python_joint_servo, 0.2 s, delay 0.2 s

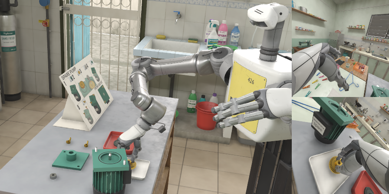R joints 57 53 -68 121 -145 77 -104, 525 -120 41, 0 0 -100, 99 12 0, 16, tips 16 33 134, 26 65 136, 6 65 135, -11 44 66. L joints 13 63 56 122 -96 90 -125, 435 415 489, 53 -58 -62, -84 -43 -32, 104, tips 9 10 133, 25 -112 135, 7 -113 135, -11 -113 131. Torso joints 734. Base. Camera 856 1054 818, -29 -88 -38, -96 29 6
right.servo_j([0.998, 0.921, -1.189, 2.117, -2.523, 1.335, -1.811])
right.gripper.move(0.016)
right.move_thumb(0.016, 0.033, 0.134)
right.move_index(0.026, 0.065, 0.136)
right.move_middle(0.006, 0.065, 0.135)
right.move_ring(-0.011, 0.044, 0.066)
left.servo_j([0.224, 1.105, 0.981, 2.131, -1.681, 1.570, -2.177])
left.gripper.move(0.104)
left.move_thumb(0.009, 0.010, 0.133)
left.move_index(0.025, -0.112, 0.135)
left.move_middle(0.007, -0.113, 0.135)
left.move_ring(-0.011, -0.113, 0.131)
torso.move(0.734)
base.move(0.000, 0.000, 0.000)

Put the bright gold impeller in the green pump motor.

right.servo_j([1.075, 0.951, -1.114, 2.261, -2.589, 1.417, -1.732])
right.gripper.move(0.001)
right.move_thumb(0.017, 0.049, 0.129)
right.move_index(0.024, 0.056, 0.133)
right.move_middle(0.006, 0.057, 0.132)
right.move_ring(-0.011, 0.045, 0.062)
left.servo_j([0.224, 1.105, 0.982, 2.132, -1.680, 1.571, -2.177])
